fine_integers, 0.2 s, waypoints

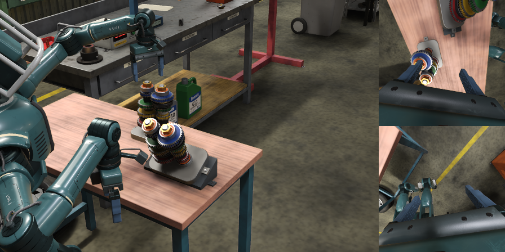R 279 -348 224, -1 0 -100, 0 -100 0, 110. L 538 261 310, 0 0 -100, -98 -19 0, 90. Base. Camera 150 -1395 985, 27 84 -46, 95 -32 -2
27914,-34790,22393,31412,5,-119,11000,53778,26143,31044,24222,-19978,-54,9022,0,0,0

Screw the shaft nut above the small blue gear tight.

done
